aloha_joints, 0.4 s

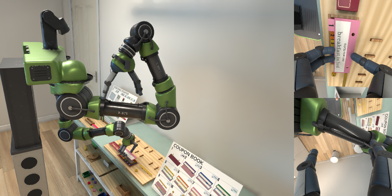R joints 29 78 129 20 115 -14, 231 -344 1450, 0 0 -100, 100 0 0, 126, tips 0 -75 146, 12 74 147, -12 74 147. L joints -38 -1 109 -29 -78 -135, 445 8 862, 2 0 -100, 99 15 2, 34, tips 0 26 129, 12 -26 130, -12 -25 130. Torso joints 651. Base. Camera -65 -999 1707, 50 79 -35, 86 -51 6
[-0.655, -0.025, 1.905, -0.507, -1.365, -2.359, 0.27, 0.000, 0.026, 0.129, 0.012, -0.026, 0.130, -0.012, -0.025, 0.130, 0.502, 1.361, 2.256, 0.350, 2.005, -0.244, 1.00, 0.000, -0.075, 0.146, 0.012, 0.074, 0.147, -0.012, 0.074, 0.147, 0.651, 0.000, 0.000, 0.000]

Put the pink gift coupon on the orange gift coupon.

[-0.663, -0.033, 1.903, -0.508, -1.364, -2.349, 0.15, 0.000, 0.022, 0.128, 0.012, -0.023, 0.130, -0.012, -0.023, 0.130, 0.503, 1.362, 2.256, 0.350, 2.005, -0.245, 1.00, 0.000, -0.075, 0.146, 0.012, 0.074, 0.147, -0.012, 0.074, 0.147, 0.651, 0.000, 0.000, 0.000]
